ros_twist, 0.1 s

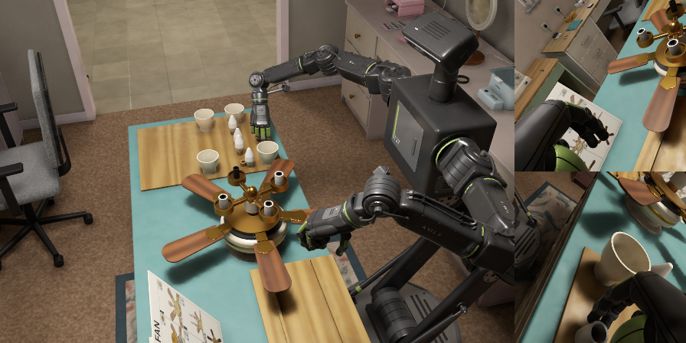R 379 -544 41, 0 0 -100, 19 98 0, 20, tips 15 27 125, 24 62 126, 6 63 125, -10 40 66, -22 40 59. L 433 344 368, 0 0 -100, -82 57 0, 49, tips 15 -15 124, 24 -78 125, 6 -79 126, -9 -40 66, -22 -39 60. Base. Camera 709 1088 1220, -14 -77 -63, -98 21 -4

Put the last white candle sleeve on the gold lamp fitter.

right_twist: {linear: {x: 0.000, y: 0.000, z: 0.000}, angular: {x: 0.00, y: 0.00, z: 0.00}}
right_gripper: {position: 0.003}
right_thumb: {thumb_x: 0.009, thumb_y: 0.040, thumb_z: -0.023}
right_index: {index_x: -0.011, index_y: -0.027, index_z: -0.013}
right_middle: {middle_x: -0.010, middle_y: -0.025, middle_z: -0.014}
right_ring: {ring_x: 0.000, ring_y: 0.000, ring_z: 0.000}
right_little: {little_x: 0.010, little_y: 0.000, little_z: -0.002}
left_twist: {linear: {x: 0.000, y: 0.000, z: 0.000}, angular: {x: 0.00, y: 0.00, z: 0.00}}
left_gripper: {position: 0.049}
left_thumb: {thumb_x: 0.000, thumb_y: 0.000, thumb_z: 0.000}
left_index: {index_x: 0.000, index_y: 0.000, index_z: 0.000}
left_middle: {middle_x: 0.000, middle_y: 0.000, middle_z: 0.000}
left_ring: {ring_x: 0.000, ring_y: 0.000, ring_z: 0.000}
left_little: {little_x: 0.000, little_y: 0.000, little_z: 0.000}
cmd_vel: {linear: {x: 0.000, y: 0.000}, angular: {z: 0.00}}
